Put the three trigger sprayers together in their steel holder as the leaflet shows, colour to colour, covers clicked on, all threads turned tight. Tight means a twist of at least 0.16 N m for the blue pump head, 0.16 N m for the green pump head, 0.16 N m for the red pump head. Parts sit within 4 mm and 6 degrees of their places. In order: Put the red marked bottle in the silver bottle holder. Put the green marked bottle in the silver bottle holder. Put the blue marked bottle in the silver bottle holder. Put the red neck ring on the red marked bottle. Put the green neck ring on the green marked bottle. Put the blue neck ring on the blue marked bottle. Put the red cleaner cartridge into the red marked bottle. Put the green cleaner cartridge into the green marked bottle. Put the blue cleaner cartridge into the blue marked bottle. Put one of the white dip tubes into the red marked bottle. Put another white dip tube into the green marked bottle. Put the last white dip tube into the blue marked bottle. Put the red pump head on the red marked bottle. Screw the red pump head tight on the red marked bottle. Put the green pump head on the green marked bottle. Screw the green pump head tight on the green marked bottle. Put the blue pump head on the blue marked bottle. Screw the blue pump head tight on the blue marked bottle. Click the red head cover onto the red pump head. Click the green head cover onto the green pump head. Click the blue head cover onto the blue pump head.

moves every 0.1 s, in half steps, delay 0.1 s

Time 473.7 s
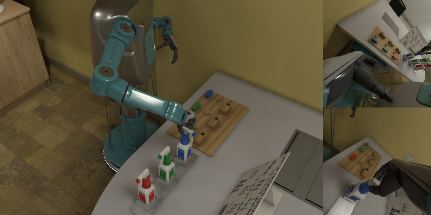C544 R518763492500600500567500574023t515528624i521565625m504566625e440690488 L499774650454522414423442526096t515512623i521394624m504394625e430751706

Rt500505500i500496500m500495500
Rt500505500i500496500
Rt500505500m500495500
Rt500505500i500496500m500495500
Rt500505500m500498500
Rt500499500i500496501m500500499
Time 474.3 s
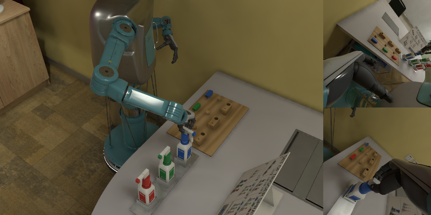C544 R518763492500600500567500574013t515533625i521561625m504561626e440690488 L499774650454522414423442526096t515512623i521394624m504394625e430751706

Rt500502499i500499500m500498499
Rt501516495i500492497m500493498
Rt503529488i499485493m500490496
Rt504536483i499480490m500488494
R500500500500526500500t504534483i499480490m501488494
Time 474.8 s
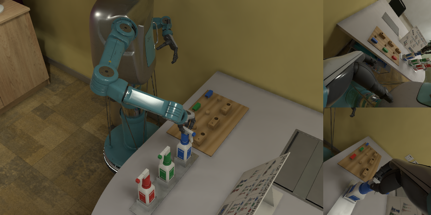C544 R518763492500600500567500574009t515535624i521559625m504559625e440690488 L499774650454522414423442526096t515512623i521394624m504394625e430751706

R502500500500566500500
R500500500500582500500i497481491
R500500502500570500500m500487494
R502500500500556500500e482466507
R502500500500552500500
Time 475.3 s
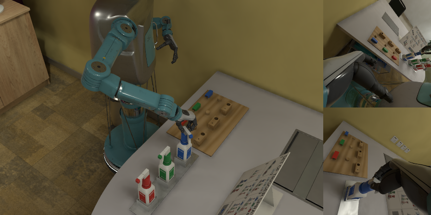C544 R518763492500600500594500534008t515536624i521558625m505560625e432685489 L499774650454522414423442526096t515512623i521394624m504394625e430751706

R500500502500552500500
R500500502500552498500
R500500500500552500500
R502500498502552500500
R502500498500558500500
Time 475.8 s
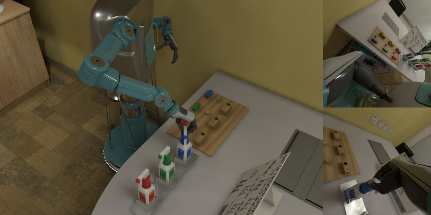C544 R518763492499600500599500487008t515536624i520558625m505560625e431680490 L499774650454522414423442526096t515512623i521394624m504394625e430751706

R502500498500576500500
R503500496500592500500
R503500496500602498500
R501500496498600500500t509533484m500484493
R500500498498578500500
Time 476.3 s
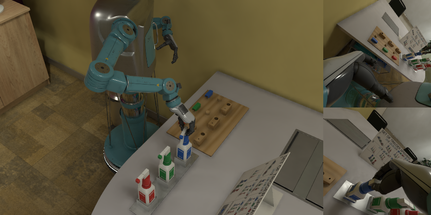C544 R519763492500600501566500425008t510536624i520556624m505563626e437688488 L499774650454522414423442526096t515512623i521394624m504394625e430751706

R500500498500552502500t514533484i500484493m500482492
R498500500502532502500
R498500500500518502500t516534484m499481492
R500500500500510500500
Rt517534483i496488494m498480491
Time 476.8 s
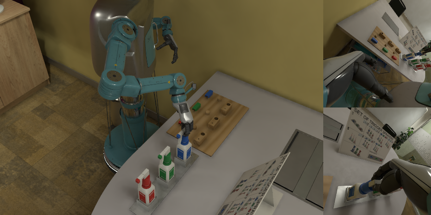C544 R519763492500600499528499404007t508536624i524553623m506564626e447695487 L499774650454522414423442526096t515512623i521394624m504394625e430751706

Rt519535483
Rt520535482m500482492
hold
Rt522536482i499489495m501480491
Rt516527489i500492496m500486494
Rt505508499i500497499m500496499
Rt500499500i500501500m500501500
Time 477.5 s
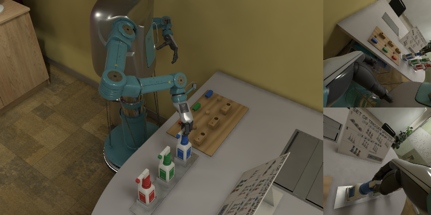C544 R519763492500600500527499404008t506535624i521553623m505564626e447695487 L499774650454522414423442526096t515512623i521394624m504394625e430751706

Rt500499500
Rt501499500i500502500m499502500
Rt502498500i500503500m499503500
R500502500500502500500t504493500i500508501m500506500
Rt508487500i500514502m500511499
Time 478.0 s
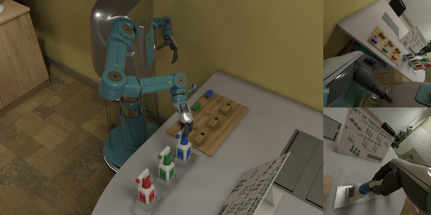C544 R519763492500600500526500403016t505531624i521556623m504567627e447696487 L499774650454522414423442526096t515512623i521394624m504394625e430751706

R500500500t508490501m500508499
Rt505496500i500508501m500502499
Rt503500500m500497499
Rm500496500
hold
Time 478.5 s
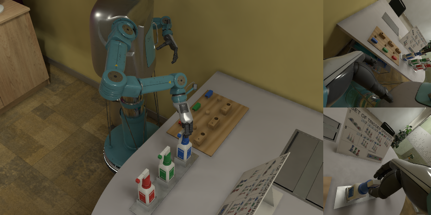C544 R519763492500600500526500403035t514522624i521570625m504574625e448696487 L499774650454522414423442526096t515512623i521394624m504394625e430751706

hold
R512496513
R525496526500498500500
R547510548500490500500
R562530566500482500500i501501500e569540510
R559544581500474500500
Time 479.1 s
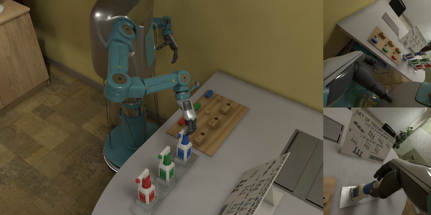C544 R524763497500600500528500404034t515522624i521570625m504572625e454700488 L499774650454522414423442526096t515512623i521394624m504394625e430751706

R543550588500470500500i500501500
R517554595500468500500
R497556597500466500500
R480556598500466500500
R472554596502468498500
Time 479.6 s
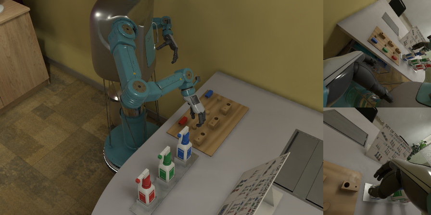C544 R533777521500600499553500415035t515522624i521572625m504572625e468712493 L499774650454522414423442526096t515512623i521394624m504394625e430751706

R468554596502468498500
R467556593500468500500e521544527
R468562589500468500500
R471566582500472500500
R478568559502482500500
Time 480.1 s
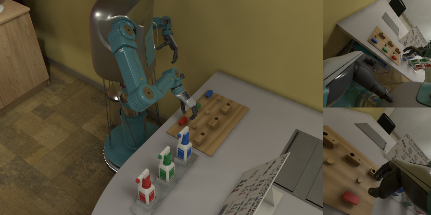C544 R525792546500600499576499435035t515522624i521572625m504572625e473724500 L499774650454522414423442526096t515512623i521394624m504394625e430751706

R487560534
R495540515500500500500
R499518504
hold
hold
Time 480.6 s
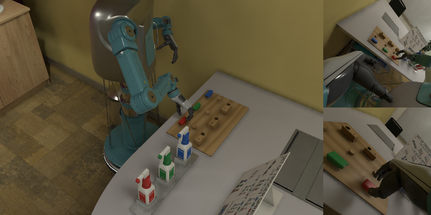C544 R522805555500600500580500441035t515522624i521572625m504572625e475733506 L499774650454522414423442526096t515512623i521394624m504394625e430751706

R500500500
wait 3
R500514500
R500530500e505508507
R500536500
R500532502
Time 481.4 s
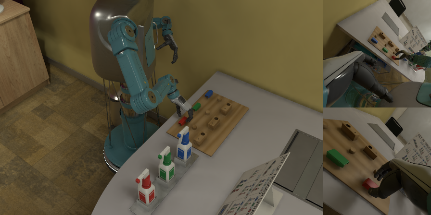C544 R522808555500600500580500441035t515522624i521572625m504572625e475734507 L499774650454522414423442526096t515512623i521394624m504394625e430751706

R498520502
R500508500
hold
Rt500502500i500497500m500497500
Rt500504500i500495500m500495500
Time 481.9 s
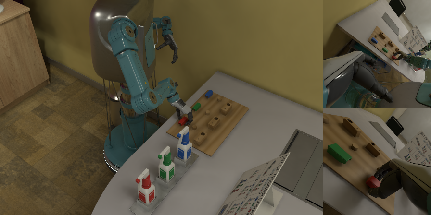C544 R522812555500600500580500441035t515522624i521572625m504572625e475736508 L499774650454522414423442526096t515512623i521394624m504394625e430751706

Ri500495500m500495500
Rt500504500i500495500m500495500
Rt500503500i500495500m500495500
Rt500503500i500495500m500495500
Rt500504500i500495500m500494500
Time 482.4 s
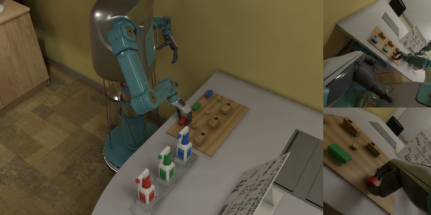C544 R522812555500600500580500441023t515527624i521564625m504564626e475736508 L499774650454522414423442526096t515512623i521394624m504394625e430751706

Rt500499500i500494500m500494500
Rt500502499i500498499m500499499
R500500500t501506499i500498499
hold
Rt501507499i500497499m500498499
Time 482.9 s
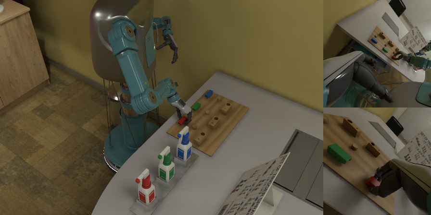C544 R522812555500600500580500441019t515527624i521561625m504561625e475736508 L499774650454522414423442526096t515512623i521394624m504394625e430751706

Rt500506499
hold
hold
R500488500
R499474496
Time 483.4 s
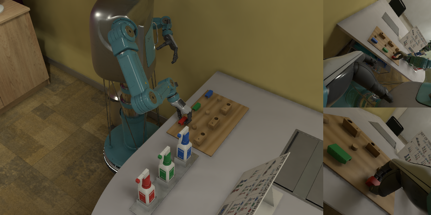C544 R522812555500600500580500441018t515528624i521561625m504561625e475736508 L499774650454522414423442526096t515512623i521394624m504394625e430751706

R492460480
R480452459
R468446436
R462446423e443424439
R460448416e434414444
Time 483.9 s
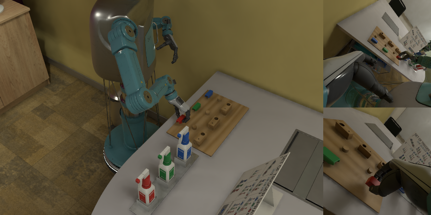C544 R518802547500600500580500441018t515528624i521561625m504561625e469727500 L499774650454522414423442526096t515512623i521394624m504394625e430751706

R458450414
R457450412
R457450412
R458450414
R458450414
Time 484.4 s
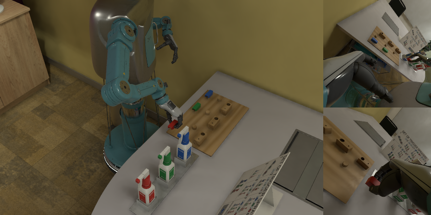C544 R507788524500600500580500441018t515528624i521561625m504561625e448703488 L499774650454522414423442526096t515512623i521394624m504394625e430751706

R459450412
R457450412
R457448412e424412532
R458450414e431422537
R458450414
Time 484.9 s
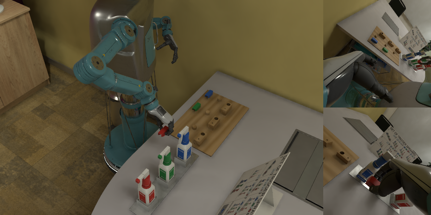C544 R495774501500600500581500441018t515528624i521561625m504561625e426677492 L499774650454522414423442526096t515512623i521394624m504394625e430751706

R459450412
R461452409
R466456405
R471460402
R475464401
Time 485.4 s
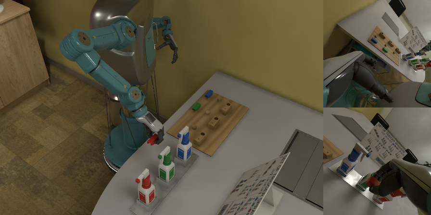C544 R485761477500600500580500441018t515528624i521561625m504561625e418659501 L499774650454522414423442526096t515512623i521394624m504394625e430751706

R479468400
R482472396
R485476395498498500500
R488482398
R489494414
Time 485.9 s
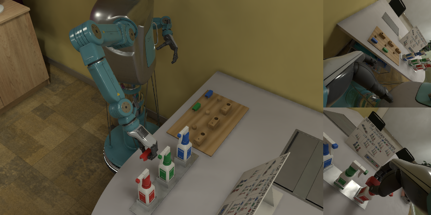C544 R479753449500600500581500441018t515528624i521561625m504561625e429653501 L499774650454522414423442526096t515512623i521394624m504394625e430751706

R492508437500502500500
R495510464
R498508487
hold
hold
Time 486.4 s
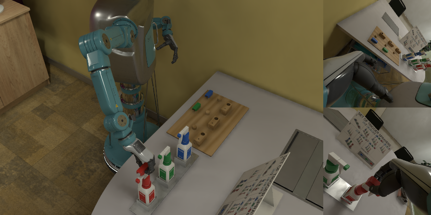C544 R477754435500600500581500441018t515528624i521561625m504561625e436658496 L499774650454522414423442526096t515512623i521394624m504394625e430751706

hold
hold
hold
R500506498502498500500
R502512498504496501500
R502514498
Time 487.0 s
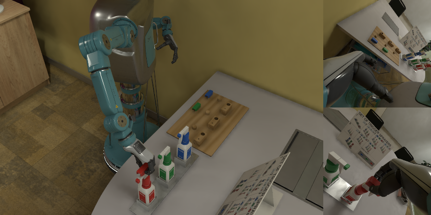C544 R477755435500600500581500442018t515528624i521561625m504561625e436658496 L499774650454522414423442526096t515512623i521394624m504394625e430751706

R500512498
R500512500
R500514502
R500510500
hold
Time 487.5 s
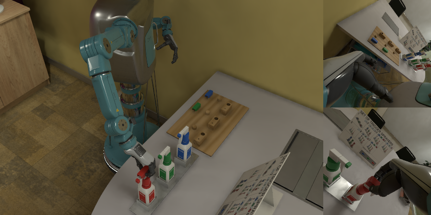C544 R478758435500600501582501442018t515528624i521561625m504561625e436661494 L499774650454522414423442526096t515512623i521394624m504394625e430751706

R500500500
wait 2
R500512500t501513496i499492497m500496499
R500524500t502523492i499486495m500493498
R500526500t503530488i499481492m501490496
R500522500
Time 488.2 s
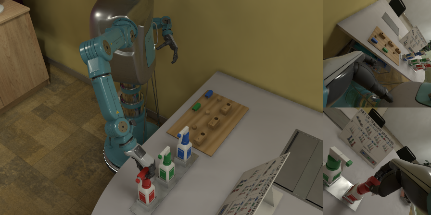C544 R478761435500600501582501442017t515529624i521561625m504561626e436663494 L499774650454522414423442526096t515512623i521394624m504394625e430751706

R500526502
R500530500m500490496
R500532500i500481493m500489496
R500528502
R500514502
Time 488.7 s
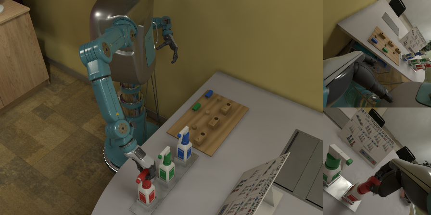C544 R478762435500600500582500442015t515530624i521560625m505560625e435665493 L499774650454522414423442527096t515512623i521394624m504394625e430751706

R500500502
R500498502
R500496502
hold
R500496500
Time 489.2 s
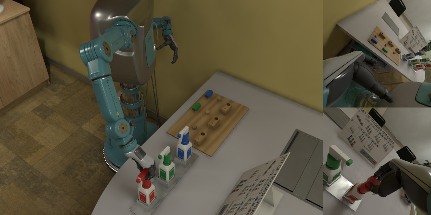C544 R478761435500600501582501442016t515529624i523559625m505560625e436664493 L499774650454522414423442526096t515512623i521394624m504394625e430751706

hold
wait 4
R498498500
hold
hold
hold
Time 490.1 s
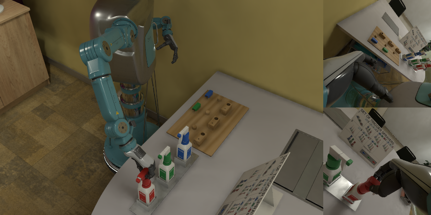C544 R477761435500600501582501442016t515529624i523559625m505560626e436664494 L499774650454522414423442526096t515512623i521394624m504394625e430751706

R500502500500504500500
R500504500500508500500t503523493i497486495m500492497
Rt501508498i499495498m500497499
Rt500499500i501500500m500501500
Rt500499500i501501500
Rt500499500i501502500m500502500
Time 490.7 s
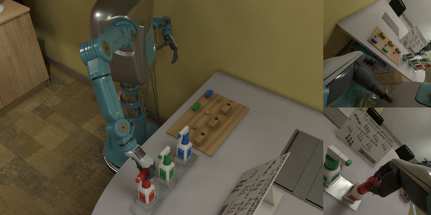C544 R477761435500600501580501439018t515527624i523560625m505561626e436664494 L499774650454522414423442526096t515512623i521394624m504394625e430751706

Rt500499500i500502500m500502500
Rt500495500i500507500m500507500
Rt500494500i499508500m500508500
Rt500497500i498507500
Rt500501500
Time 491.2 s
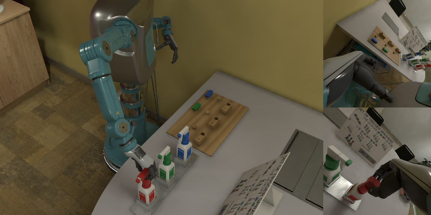C544 R477761435500600501580501440032t515522624i523568626m505569626e436663494 L499774650454522414423442526096t515512623i521394624m504394625e430751706

Rm499501499
hold
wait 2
R503484505
R511468515
R529460540
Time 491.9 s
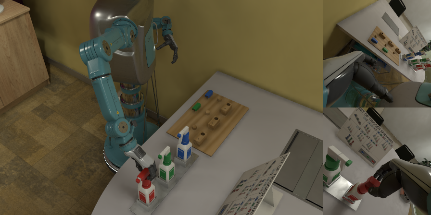C544 R478760435500600501580501440033t515523624i521570626m504571625e436662494 L499774649454522414423442526096t515512623i521394624m504394625e430751706

R546464564
R558474579
R562486586
R564494588
R564496588
